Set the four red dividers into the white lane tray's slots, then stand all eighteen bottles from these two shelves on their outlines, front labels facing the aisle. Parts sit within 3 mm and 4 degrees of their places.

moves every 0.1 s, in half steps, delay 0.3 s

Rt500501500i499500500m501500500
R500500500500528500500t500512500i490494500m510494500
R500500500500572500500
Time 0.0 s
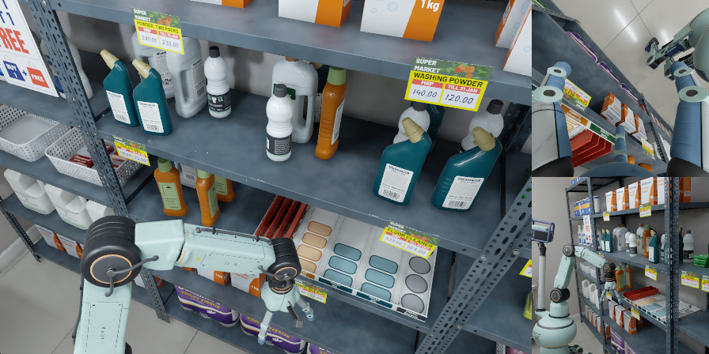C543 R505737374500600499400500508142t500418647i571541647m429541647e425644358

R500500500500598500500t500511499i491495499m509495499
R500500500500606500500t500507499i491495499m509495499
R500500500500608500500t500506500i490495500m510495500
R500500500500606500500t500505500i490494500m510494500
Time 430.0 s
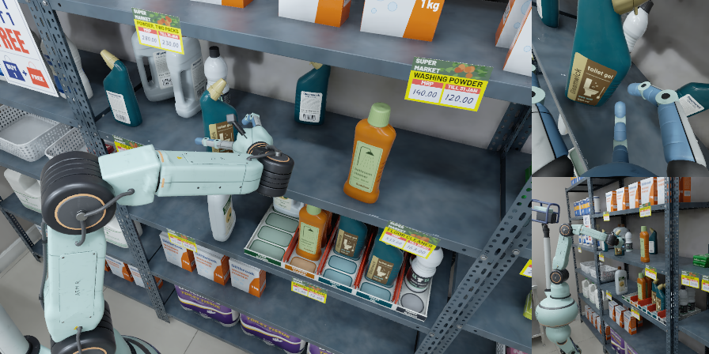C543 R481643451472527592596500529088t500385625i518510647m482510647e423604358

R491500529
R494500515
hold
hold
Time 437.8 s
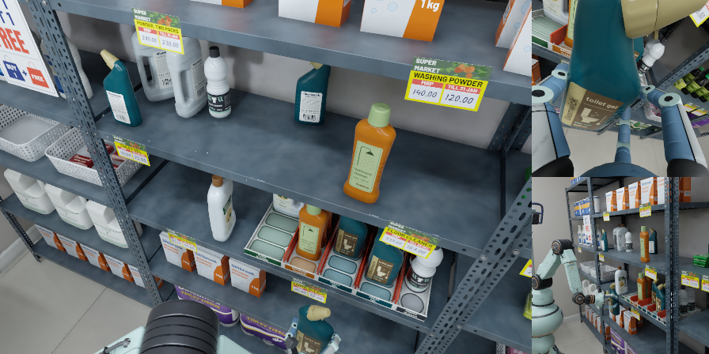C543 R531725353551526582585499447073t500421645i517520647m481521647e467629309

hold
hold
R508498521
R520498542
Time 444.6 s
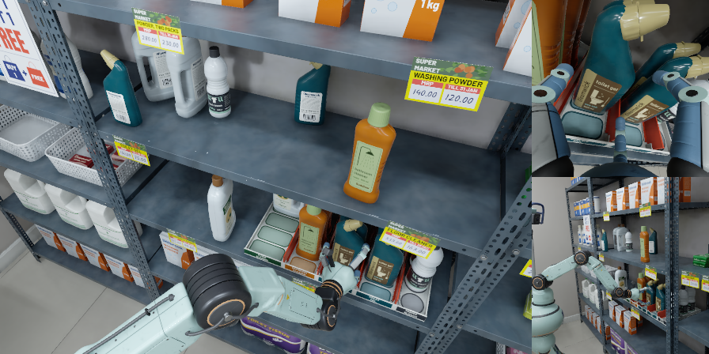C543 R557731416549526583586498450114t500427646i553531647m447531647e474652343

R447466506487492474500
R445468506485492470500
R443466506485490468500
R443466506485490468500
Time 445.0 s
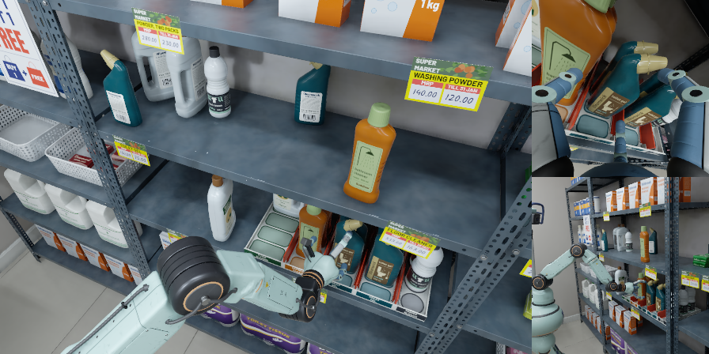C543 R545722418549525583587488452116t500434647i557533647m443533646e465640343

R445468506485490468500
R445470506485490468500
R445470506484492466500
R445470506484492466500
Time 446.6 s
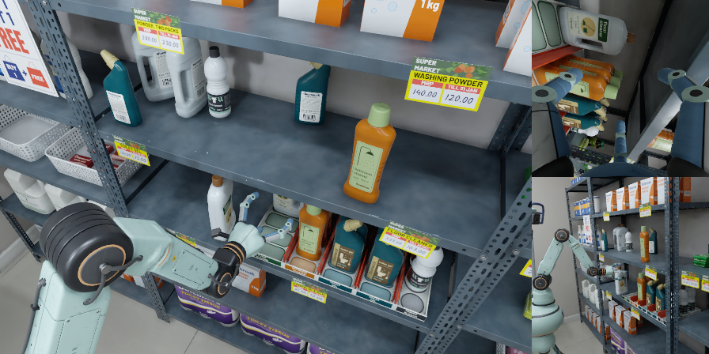C543 R495694423550516585533406498116t500434647i557533647m443533646e430612338

R446462514483494468500
R446460516483496468500
R446458518486496466500
R446458518486496466500
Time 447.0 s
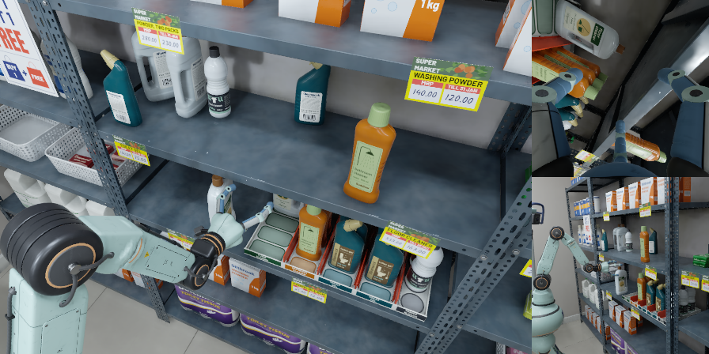C543 R483686425549513586508401510116t500434647i557533647m443533646e421608334

R446458518484496466500
R446458518483496468500
R446458518485496468500
R446460518486496466500
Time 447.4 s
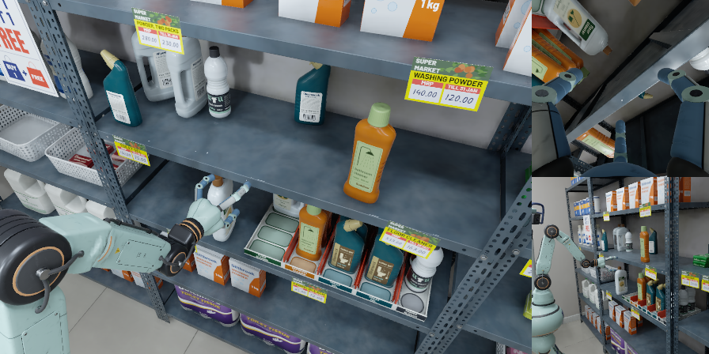C543 R473678429550511586485403521116t500434647i557533647m443533646e413604328

R446460518484498466500
R446458518483498468500
R446458516483496468500
R446458516486496466500
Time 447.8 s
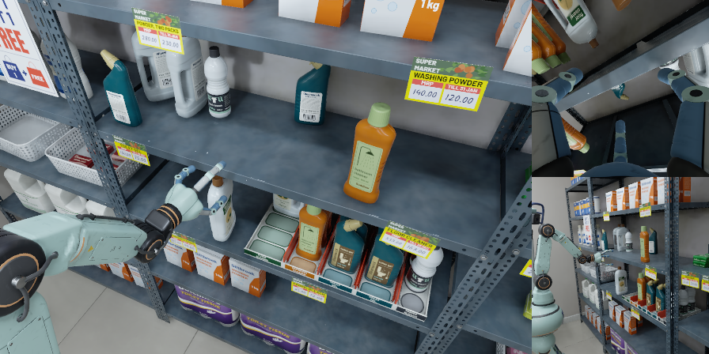C543 R459667433550508586458415532116t500434647i557533647m443533646e407602322

R446460518484498466500
R446460518484498466500
R446460518484498466500
R446460516486498466500
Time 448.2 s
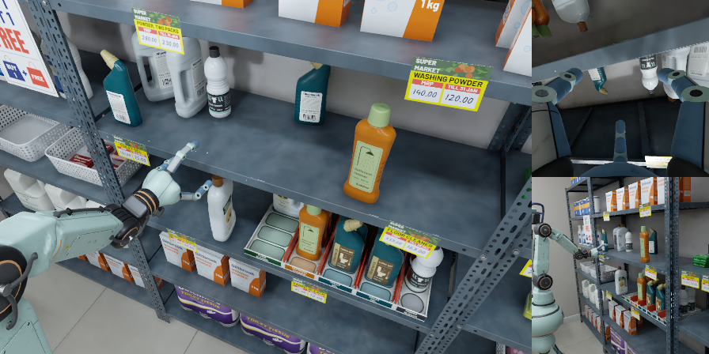C543 R447658437551505586438433541116t500434647i557533647m443533646e404601317

R446458516485498468500
R446458518483498468500
R446460518484500466500
R446460516484500466500
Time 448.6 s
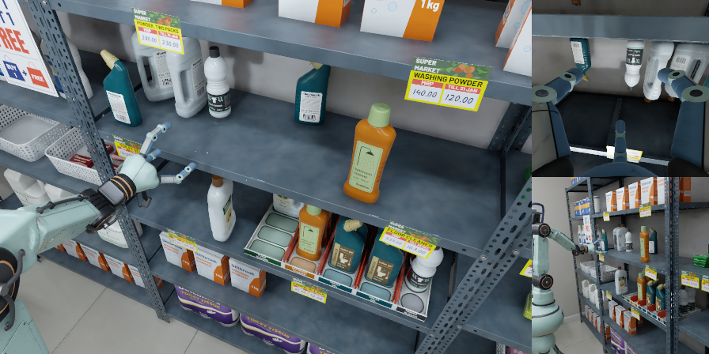C543 R435649441551503586423456547116t500434647i557533647m443533646e403601314

R448460516485500468500
R452464515485498470500
R462472512488498477500
R475480509494500483500
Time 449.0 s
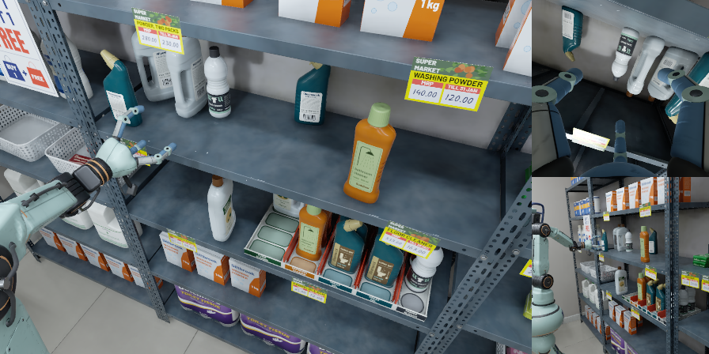C543 R423640445552501586416482551116t500434647i557533647m443533646e402601314

R487492505497500492500
hold
hold
hold
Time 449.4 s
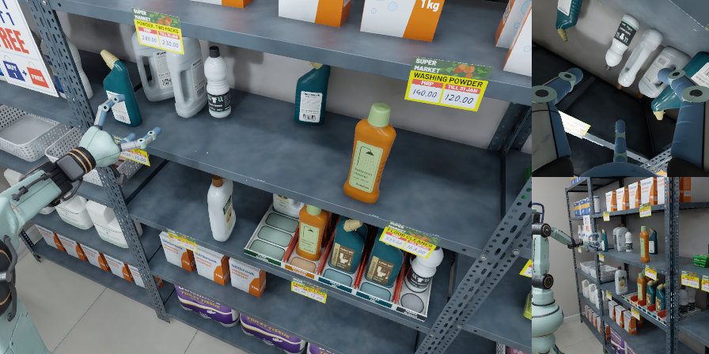C543 R416634447552499586414500552116t500434647i557533647m443533646e401601316

B501502500
B501509500
B501517500
B502524501
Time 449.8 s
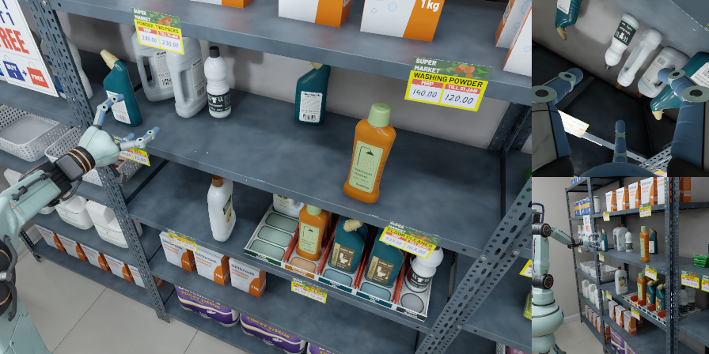C543 R416634447551499586414500551116t500434647i557533647m443533646e401601316

B502527501
B502526501
B502520500
B501512500
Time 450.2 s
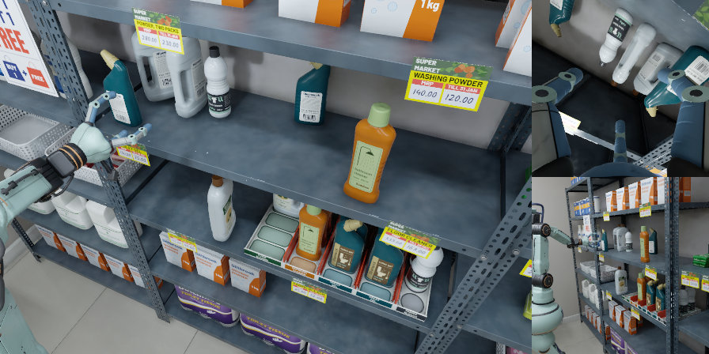C543 R408634451551499586414500551116t500434647i557533647m443533646e396601319

hold
hold
hold
hold
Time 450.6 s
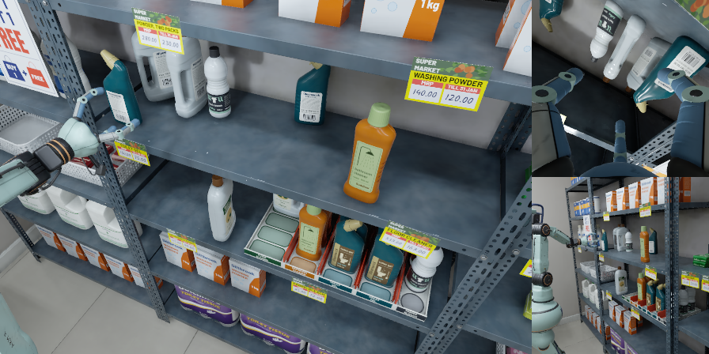C543 R401634455551499586414500551116t500434647i557533647m443533646e388601324

R498500502
hold
hold
R508500515
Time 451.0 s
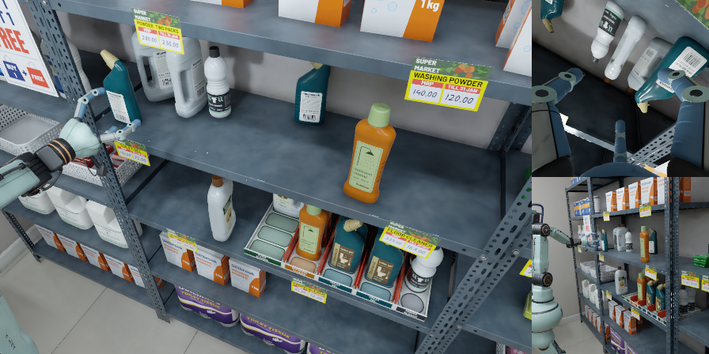C543 R402634455551499586414500551116t500434647i557533647m443533646e388601324

R518500534
R528502555
R535500568
R538500575
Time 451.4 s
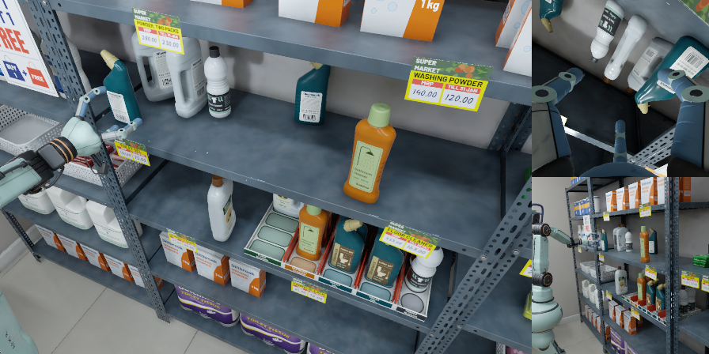C543 R403634457551499586414500551116t500434647i557533647m443533646e388601325

R540500577
R538500575
R535500566
R525500549
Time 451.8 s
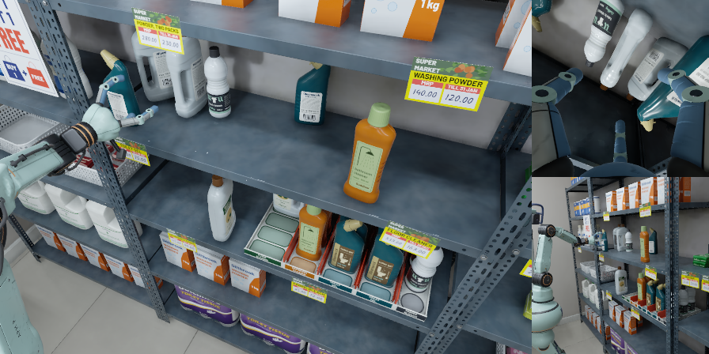C543 R411634472551499586414500551116t500434647i557533647m443533646e387603336

R517500532
R508498515
hold
hold
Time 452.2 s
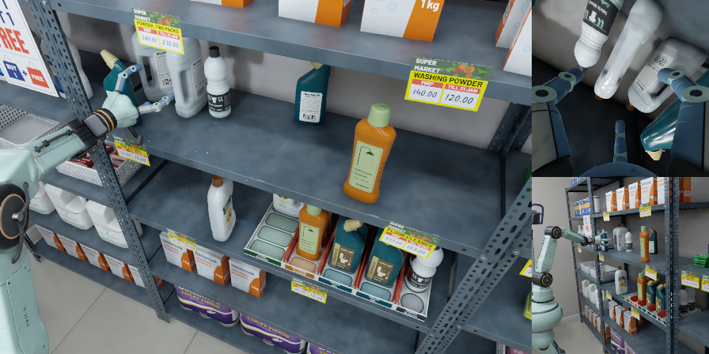C543 R418634485551499586414500551116t500434647i557533647m443533646e388608348

hold
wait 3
R510500515500498500500
R523500533500496500500
R531502548500494500500
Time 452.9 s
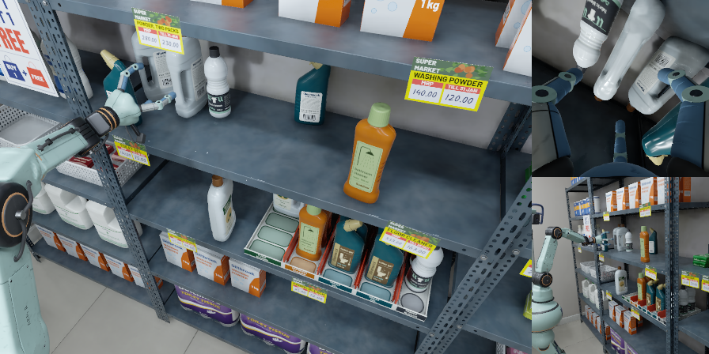C543 R418634486551499586414500551116t500434647i557533647m443533646e388608350

R535502552500494500500
R531500550
R527500545500496500500
R523500543
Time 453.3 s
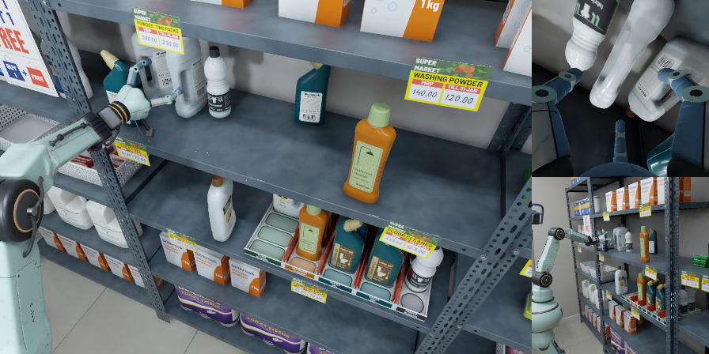C543 R423634494548499588412500548116t500434647i557533647m443533646e390611355

R522500541
R520500540
R522500541
R520500536
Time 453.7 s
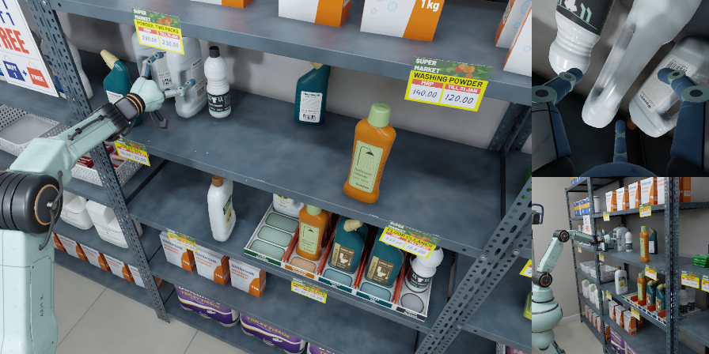C543 R429634504547500588412500547116t500434647i557533647m443533646e392616363

R515500530
R508500517
R502500504
hold
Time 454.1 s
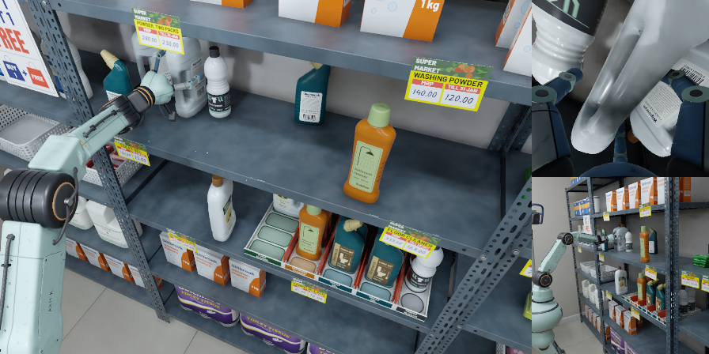C543 R434634513547500588412500547116t500434647i557533647m443533646e394622371

hold
Rt500501500i492495500m508495500
Rt500511500i483490501m517490501
Rt500521500i484491500m517490500
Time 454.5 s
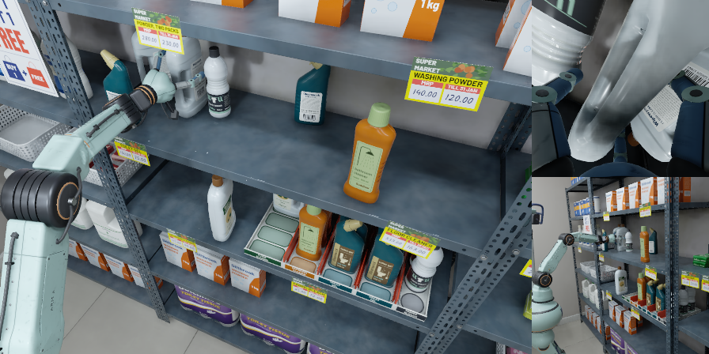C543 R434634514547499588412500547115t500434647i557533647m443533646e395624373

Rt500519500i489494500
hold
hold
Rm503498500
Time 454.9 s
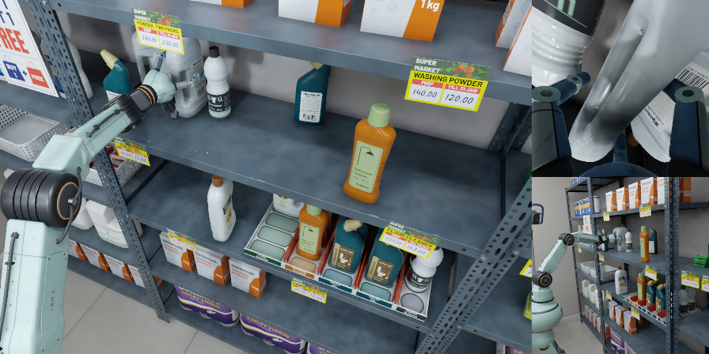C543 R435634514547499588412500547083t500449647i542524647m458524647e395624373

Rt500503500i498498499m505497500
Ri497497499m506496500
Ri496496499m505495500
Ri496496499m504495499
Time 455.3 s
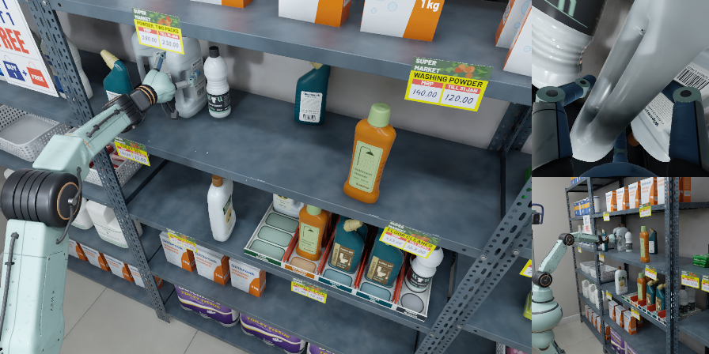C543 R435634514547499588412500547077t500453647i540524647m460523647e395624373

Rm502495499
hold
hold
hold
R504500500
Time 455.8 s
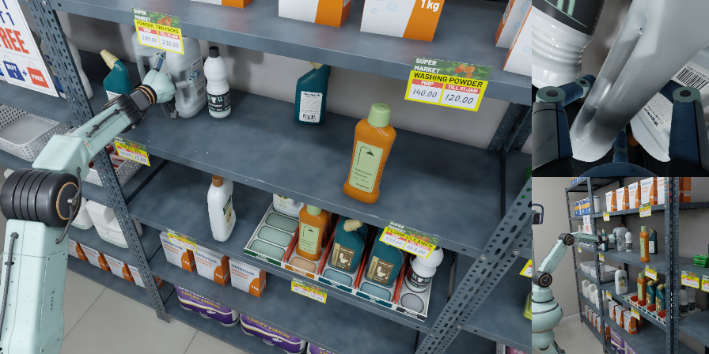C543 R434634514547499588412500547073t500453647i538522646m463522647e395624373

hold
hold
hold
Rt500523499i503501501m497502500
Ri504502502m496502500
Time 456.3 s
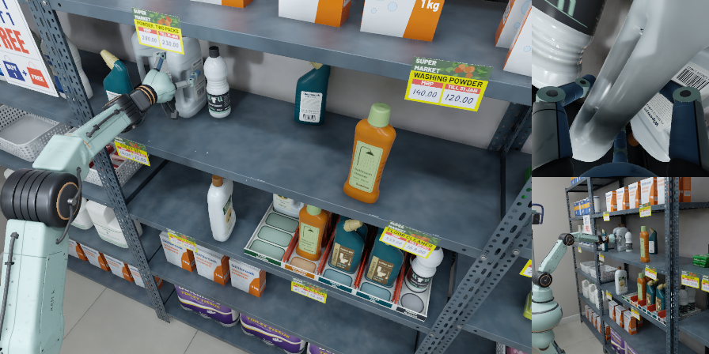C543 R435634514547499589411500547073t500453647i537522646m463522646e395624373

Ri505501502m495502500
Ri504496502m494495501
Ri503490500m493488500
Ri502485499m495484500
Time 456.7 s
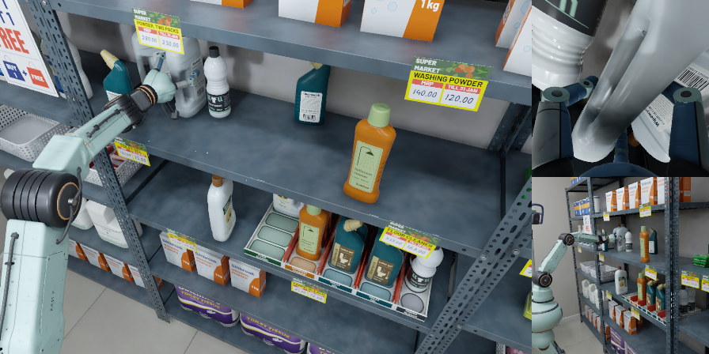C543 R435634514547499588412500547074t500459649i539526647m462527646e395624373

hold
R498500502
Ri499495498m501494499
Ri498493498m502492499
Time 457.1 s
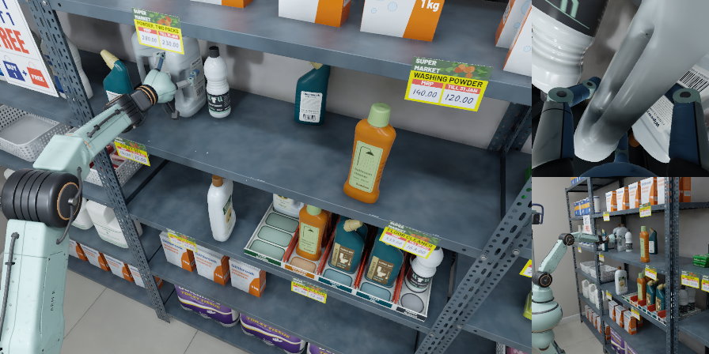C543 R435634514547500588412501547074t500460649i540527648m460527647e395624373

Ri498491497m502490498
Ri497487497m501486498
Ri494486497m504484498
R502500502500500500500t500524494i491481498m507480498
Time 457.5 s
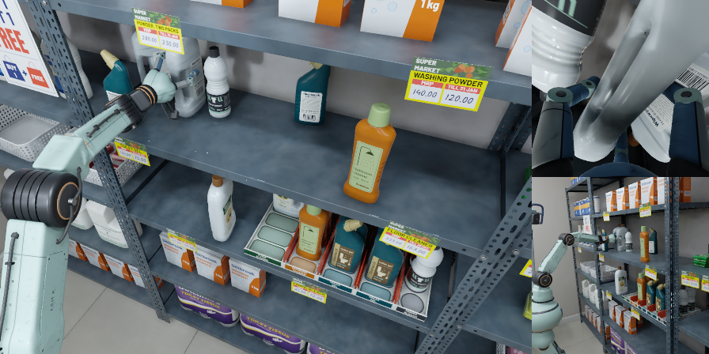C543 R435634514547499588412500547074t500460649i539526647m461526647e395624373

Ri492480499m507478498
Ri495479500m507478499
Rm507478498
R502500500i493478498m509477497
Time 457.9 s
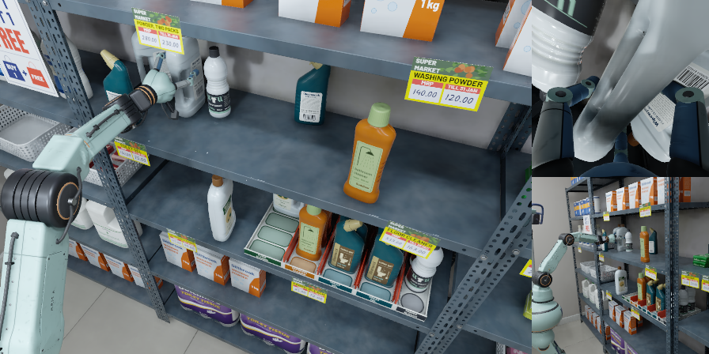C543 R435634514547499588412500547072t500459650i538525645m461524646e395624373

R502500500
hold
hold
hold
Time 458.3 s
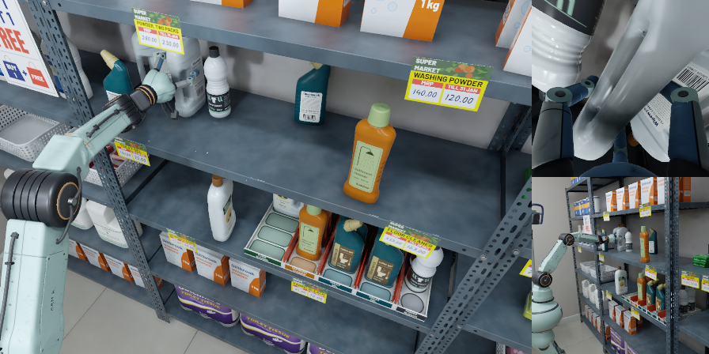C543 R434634514547499588412500547072t500457650i538523648m461522648e395624373

R502498500
R500494500500500498500
R498488500
R498480498500500496500
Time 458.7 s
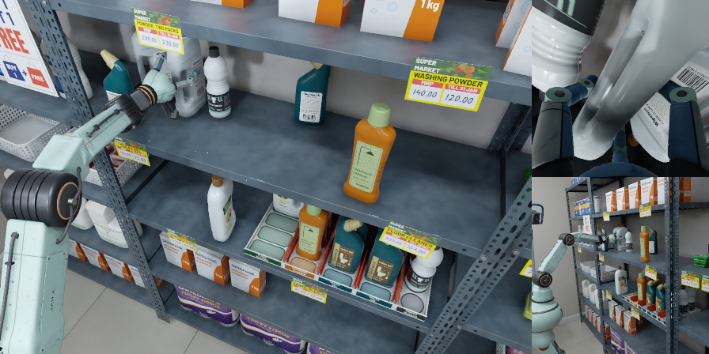C543 R434634514547499588412500547072t500456650i538522648m461521648e395624373

R496470498
R494466495502500496500
R496472496502500496500
hold
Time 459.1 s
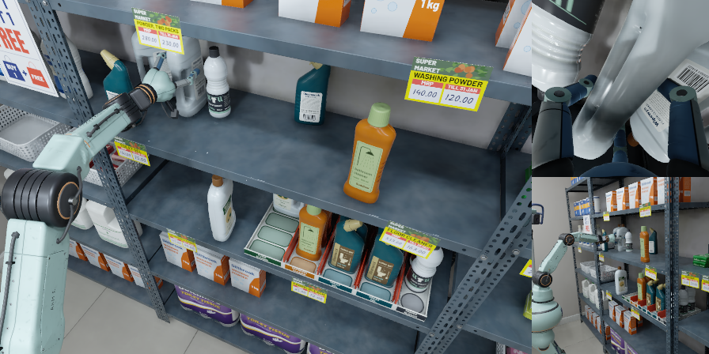C543 R434633514547499588412501547072t500455650i540520648m463521648e395624373

hold
hold
hold
hold
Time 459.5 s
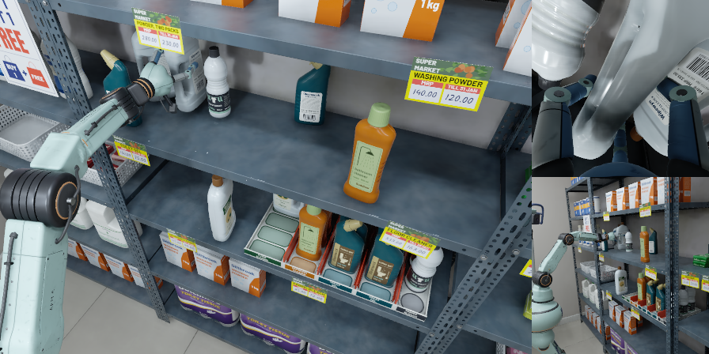C543 R434628514547498588412502547072t500455650i540519648m464521648e394623373

R497494494
hold
R496492496500500496500
R498494498
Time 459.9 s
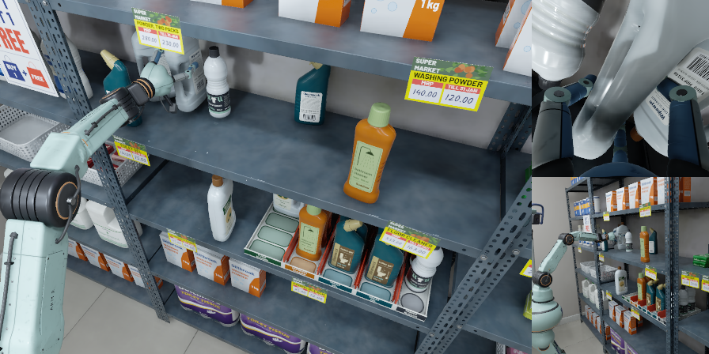C543 R434628514547498588412502547072t500455650i540519648m464521648e394623373

hold
R500496496
R502494482502494498500
R502494462502488498500
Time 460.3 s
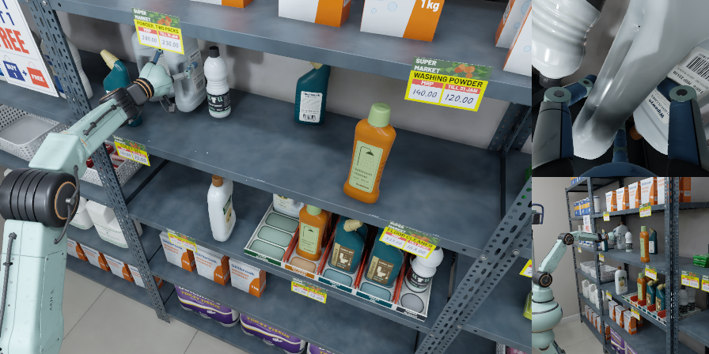C543 R433628514547497588412503547072t500455650i540519648m464521648e394623372

R504494448500484500500
R504494444500482500500
R506496448500482498500
R507498453500484498500
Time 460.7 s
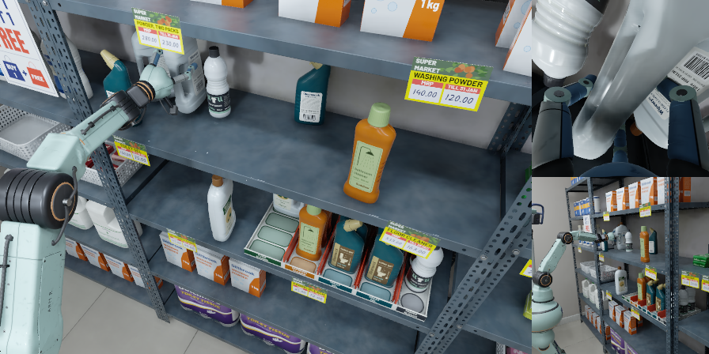C543 R433628510542497590410503543072t500455650i540519648m464521648e395620368

R509496455500484498500
R511496455500484498500
R517496454500484498500
R521496454502484500500
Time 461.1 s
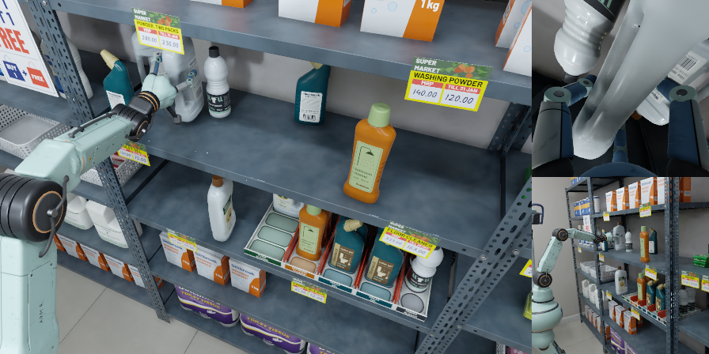C543 R434629499531497595405503531072t500455650i540519648m464521648e397612357

R529494455502482500500
R535496452500480498500
R550496447500476498500
R565496443500472500500
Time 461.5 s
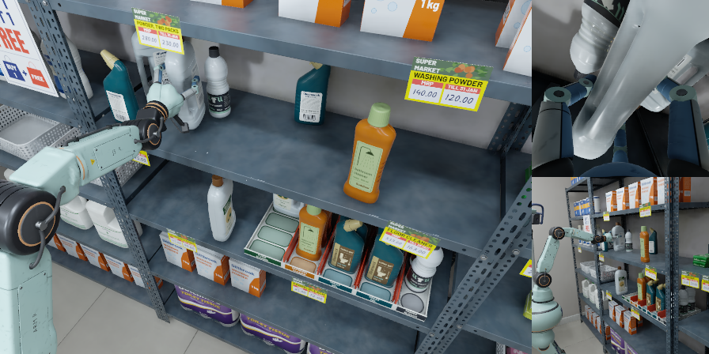C543 R437629489519497598402503519072t500455650i541519648m464521648e399609349

R575496440500470500500
R583498437500470500500
R587500437502468500500
R589498437502468500500
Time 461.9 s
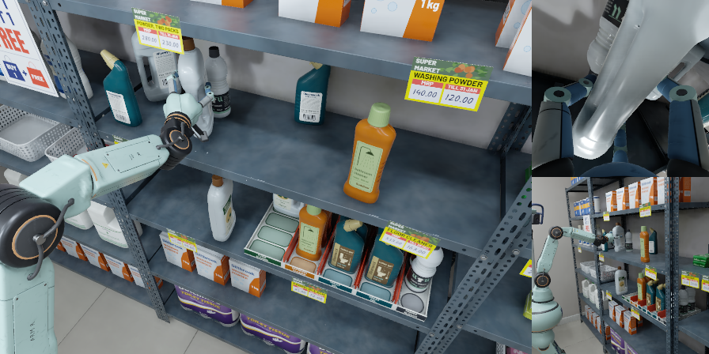C543 R448629478501498600400503501072t500455650i541519648m464521648e404608344

R587496439502470500500
R581496444502472498500
R563500457502478498500
R541506470502484500500
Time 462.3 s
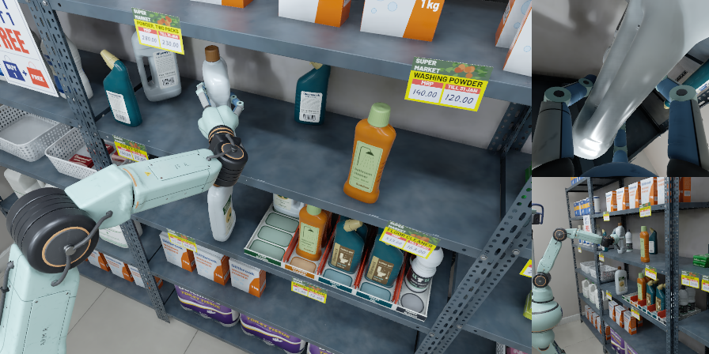C543 R465630464477499597403502477072t500455650i541519648m464521648e418612345

R520510484
R505514494504498498500
R498516500
R498518500
